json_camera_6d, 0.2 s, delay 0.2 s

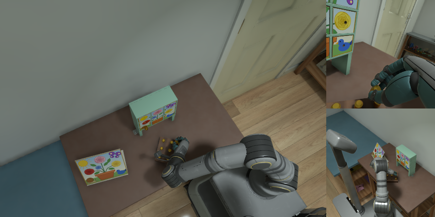R 59 147 1051, -25 -10 96, 76 -64 13, 7, tips 13 29 105, 20 48 105, 5 50 106. Base. Camera 1098, 2 -41 -91
{"arm": {"position": [0.059, 0.147, 1.051], "rotation": [-0.598, -0.766, -0.236, 0.761, -0.635, 0.133], "gripper": 0.007, "thumb": [0.013, 0.029, 0.105], "index": [0.020, 0.048, 0.105], "middle": [0.005, 0.050, 0.106]}, "base": [0.000, 0.000, 0.000]}

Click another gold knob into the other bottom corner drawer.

{"arm": {"position": [0.051, 0.092, 1.057], "rotation": [-0.374, -0.528, -0.762, 0.819, -0.574, -0.005], "gripper": 0.000, "thumb": [0.014, 0.042, 0.101], "index": [0.019, 0.043, 0.104], "middle": [0.005, 0.043, 0.103]}, "base": [0.000, 0.000, 0.000]}
